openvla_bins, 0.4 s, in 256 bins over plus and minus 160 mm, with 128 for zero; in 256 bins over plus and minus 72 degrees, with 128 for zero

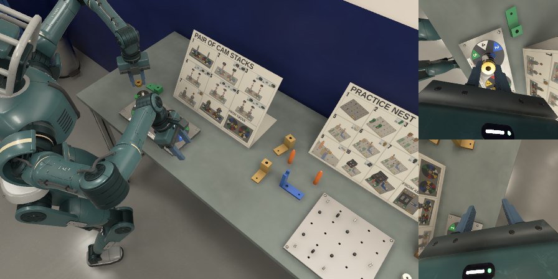R -83 29 1066, 43 61 66, -25 79 -57, 60. L -276 -224 1258, 1 58 82, 96 -22 15, 28. Base. Camera 1038, 0 -59 -81

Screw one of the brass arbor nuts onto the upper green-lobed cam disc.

128 128 128 128 128 128 139 136 141 119 128 126 127 39 128 128 128
